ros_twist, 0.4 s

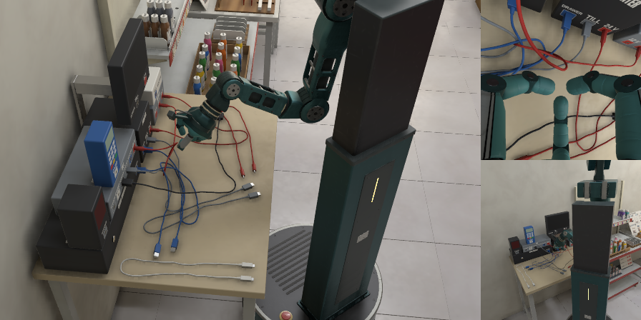R 267 367 115, 52 22 -83, 55 -83 12, 17, tips 0 -17 136, 14 8 137, -14 8 136. Base. Camera -850 950 1220, 59 -42 -69, -57 -82 1

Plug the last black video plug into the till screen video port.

twist: {linear: {x: 0.142, y: -0.245, z: -0.087}, angular: {x: -0.14, y: 0.24, z: -1.02}}
gripper: {position: 0.017}
thumb: {thumb_x: 0.000, thumb_y: 0.000, thumb_z: 0.000}
index: {index_x: 0.000, index_y: 0.000, index_z: 0.000}
middle: {middle_x: 0.000, middle_y: 0.000, middle_z: 0.000}
cmd_vel: {linear: {x: 0.000, y: 0.000}, angular: {z: 0.000}}
